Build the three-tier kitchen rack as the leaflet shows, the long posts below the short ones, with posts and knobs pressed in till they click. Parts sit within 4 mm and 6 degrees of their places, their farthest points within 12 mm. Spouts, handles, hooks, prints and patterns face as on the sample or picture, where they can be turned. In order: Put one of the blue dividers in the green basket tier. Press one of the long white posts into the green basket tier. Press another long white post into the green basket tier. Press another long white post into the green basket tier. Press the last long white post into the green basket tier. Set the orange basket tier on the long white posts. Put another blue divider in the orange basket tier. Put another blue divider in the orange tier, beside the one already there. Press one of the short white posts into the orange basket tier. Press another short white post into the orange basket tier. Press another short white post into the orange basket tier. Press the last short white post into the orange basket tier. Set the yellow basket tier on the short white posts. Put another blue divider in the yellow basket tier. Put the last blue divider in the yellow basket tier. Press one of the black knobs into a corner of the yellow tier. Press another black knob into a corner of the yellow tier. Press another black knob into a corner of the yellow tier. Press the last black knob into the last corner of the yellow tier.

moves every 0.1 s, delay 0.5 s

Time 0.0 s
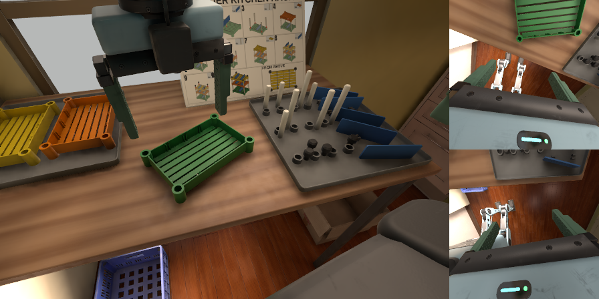C546 R579536304500600500591500540110e636498255 L489543305500600499591500541110e427502260

hold
R500498500 L500497500
R500492499e502495502 L500491500e500502504
R501484499501500500500e503489502 L500483499501500500500e500499505
R501477500e503483501 L500477499e502492503
R500474499e501479500 L500474499e504488501
R500476499500500501500e501478500 L501476499e504486500
R500478499e502478499 L501477499501500501500e504484498
R500479499501500500500e502477499 L500478499e504482497
R500479499e502476499 L500479500e504481496
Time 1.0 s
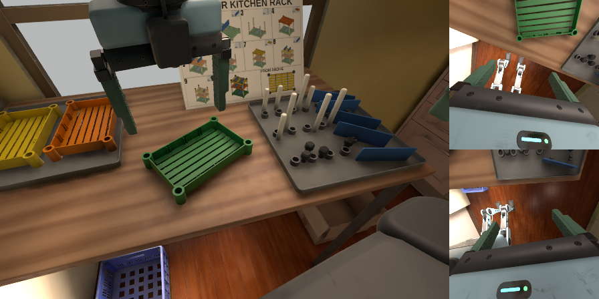C546 R578535305500600501591500540110e636501257 L488542306500600500591500541110e427506262

R500478500e501474498 L500479500e504480495
R500479500e501474498 L500479500e505481494
R500480500e501474498 L500480500e506482493
R500481500e501474498 L500481500e507482492
R499484501e500473499 L500485501e507485492
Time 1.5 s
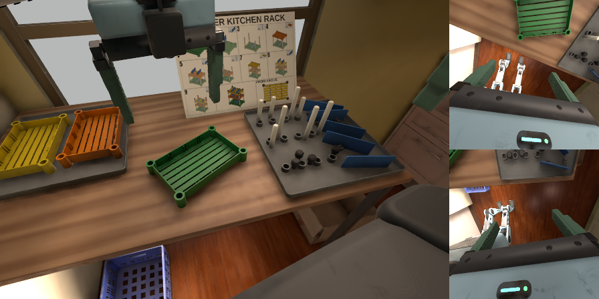C546 R576535309499600502591500540110e634502262 L486542311499600501591500541110e426511267

R499489502499500500500e499474500 L499492502499500499500e508488491
R499497504498500500500e498484503 L499501503498500499500e505497495
R499502503e498496504 Le502504500
Re499502503 L499504501
R500497500501500500500 L500496500
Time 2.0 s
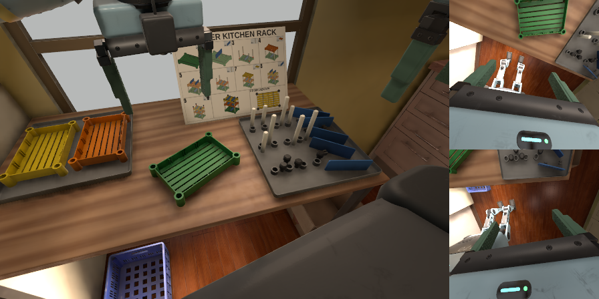C546 R572538319499600502592500540110e631501270 L482544320499600501591500541110e426514273

hold
hold
R500500500
R502500501 L500499500
R505501502500500501500
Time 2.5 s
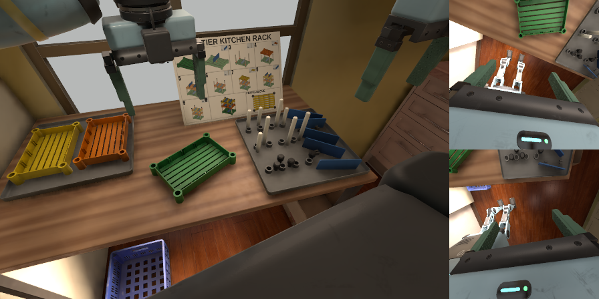C546 R569542325499600500592501540110e628500276 L479550326500600499591500541110e426518276

R509502503501500502500
R512504505501500502500e508510496
R514506506501500503500e508511495
R515507508501500503500e509514495
R517509509501499503500e510517497
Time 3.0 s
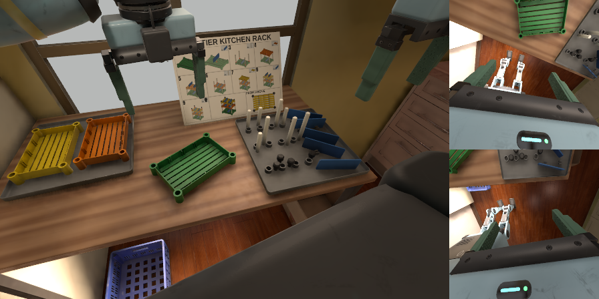C546 R570542325500600500592500540110e628500276 L479549326500600499591500541110e426518276

R518512509500498503500e511520498
R518514509501498504500e511522498
R516518510500497504500e511525500
R515520511500496504500e509526503
R513522512500495503500e508527505
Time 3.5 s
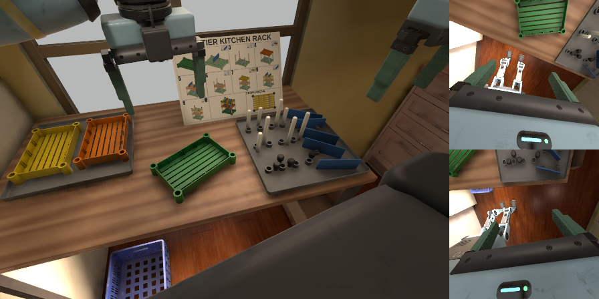C546 R577545328494600501591505541110e632506274 L479549326500600499591500541110e426517276

R510524512501494503500e506527507
R506525513501493502500e504526509
R503526513500491502500e501527514
R500526514500490501500e500525514
R497525514501490500500e497523517
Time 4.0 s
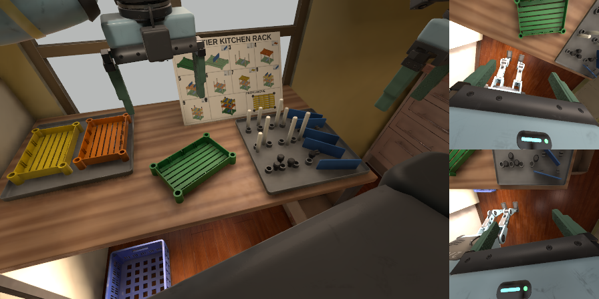C546 R586555334487599501588511546110e638519274 L479549326500600500591500541110e425517276

R494524513501489499500e495522519
R491522514501488499500e494518519
R490520514501488498500e493513519
R489517513501488497500e491510520
R489515512501488496500
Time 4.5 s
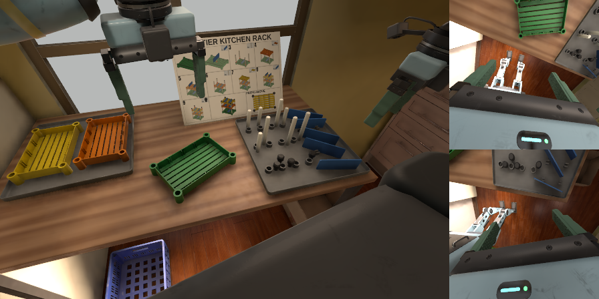C546 R588569341483599499579514560110e640533279 L479549326500600500591500541110e425517276

R489513512502488496500
R490510512502489496500e491506516
R491508511502490496500e492500515
R492505510502492496500e492497513
R492505509502492496500
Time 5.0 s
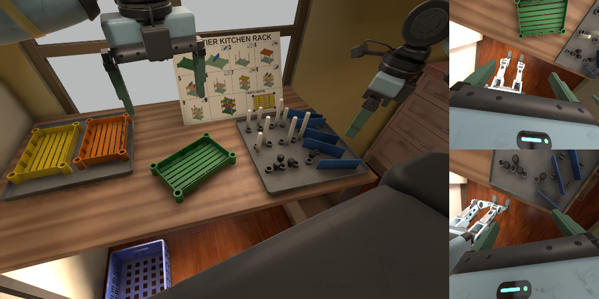C546 R582581349488599496562510578110e635543292 L479549326500600500591500541110e426517276

R494501507502493496500
R496502505501495497500
R498502504501497498500
R499501502501498499500
hold
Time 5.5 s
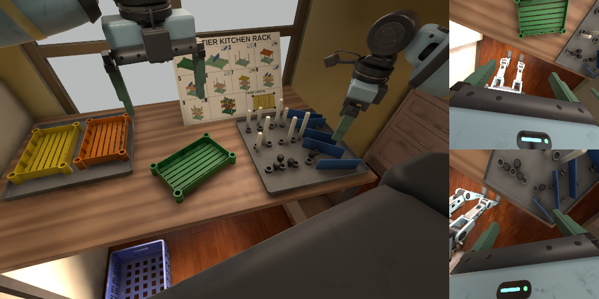C546 R577585354496600498549504587110e632544298 L479549326500600499591500541110e425518276

hold
R500500500
B503497500
B509491501
B517483502
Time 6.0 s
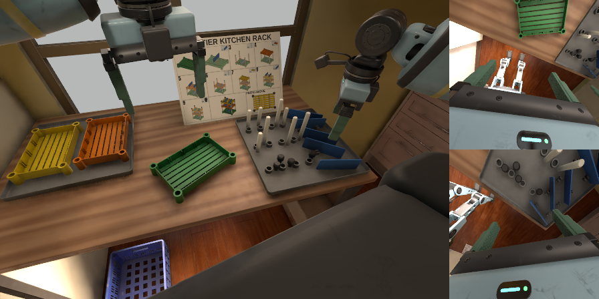C546 R576586356500600500542500591110e629545302 L479549326500600500591500541110e426517276

B523477503
B528472503
B532468503
B533467504
B532468504
B529471503
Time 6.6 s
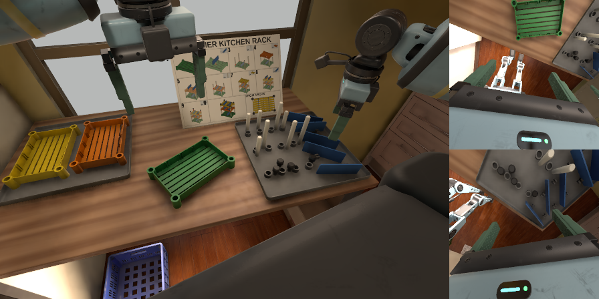C546 R576585357500600500543500590110e629545301 L479549326500600500591500541110e425517275

B525475503
B519481502
B512488501
hold
hold
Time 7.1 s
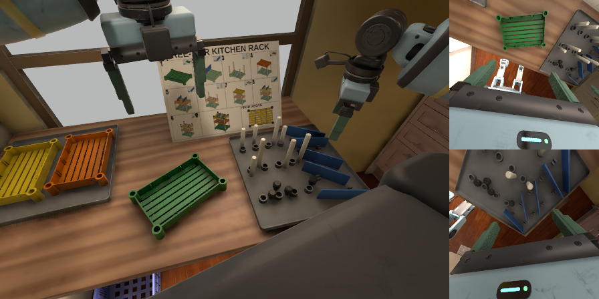C546 R576586356500600500543500590110e628544299 L479549326500600500591500541110e425517273

hold
hold
hold
hold
hold
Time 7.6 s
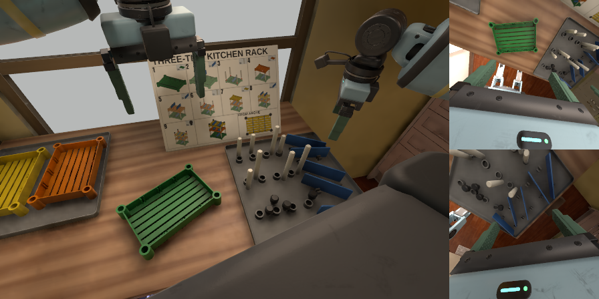C546 R576586356500600500543500591110e629544301 L479549326500600499591500541110e425517275

hold
R501508495500500500460 L493506501500501500460e493499497
R502518491500501500460 L485515504500501500460e486498495
R503529486500501500460 L474524506500501500460e479498492
R504537481500502499460 L466530507500502500460e474505492
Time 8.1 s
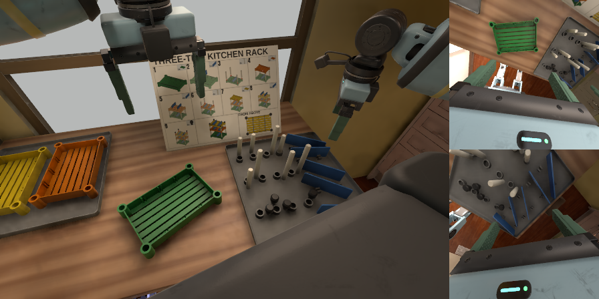C546 R576586356500600500543500591110e629544301 L479549326500600500591500541110e425517275

R504543477500502499460 L462533507500503500460
R504545477500502500460 L461536508500503500466
R504538481500502500467 L461535509500503500500
R504532484 L461536508500502500500
R502523488 L461536508500502500500
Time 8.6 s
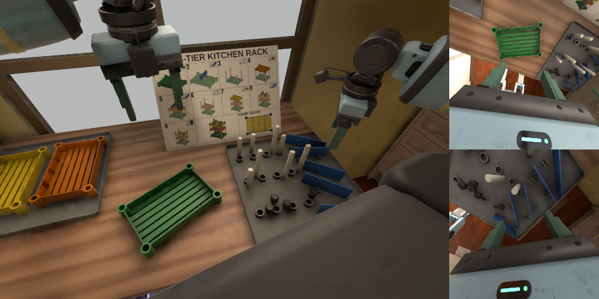C546 R577595352500600500544500590074e631545298 L471557328500600500592500539066e420517274

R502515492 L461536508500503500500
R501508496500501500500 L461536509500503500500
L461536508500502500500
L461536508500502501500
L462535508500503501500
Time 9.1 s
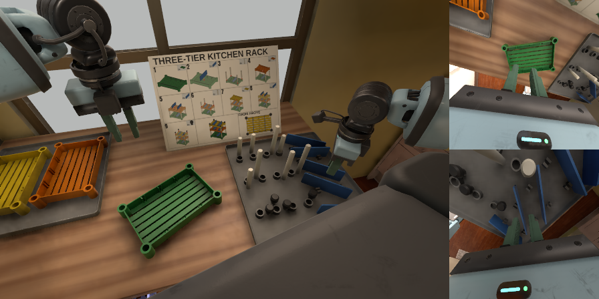C546 R579616341501600500546500589020e636546291 L450576332500600500594500535024e406527270

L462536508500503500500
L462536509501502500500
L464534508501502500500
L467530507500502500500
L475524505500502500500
